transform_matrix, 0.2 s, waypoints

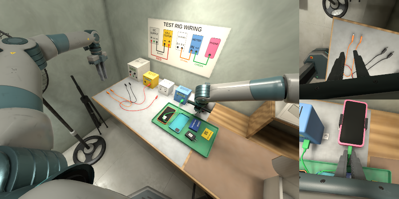R 685 -80 900, 46 -14 -88, -28 -96 0, 11. L 627 599 1014, -9 -7 -99, 99 8 -10, 26. Base. Head 23 44. Camera 133 34 1446, 66 28 -69, 39 -92 0
right matrix: 0.841 -0.283 0.462 0.685 -0.247 -0.959 -0.138 -0.080 0.482 0.002 -0.876 0.900; gripper: 0.011
left matrix: -0.090 0.991 -0.094 0.627 0.994 0.084 -0.070 0.599 -0.061 -0.100 -0.993 1.014; gripper: 0.026
base: 0.000 0.000 0.000
head: 0.398 0.761

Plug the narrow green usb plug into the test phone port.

right matrix: 0.843 -0.283 0.457 0.686 -0.250 -0.959 -0.131 -0.081 0.476 -0.004 -0.879 0.900; gripper: 0.023
left matrix: -0.090 0.991 -0.094 0.627 0.994 0.084 -0.070 0.599 -0.062 -0.100 -0.993 1.015
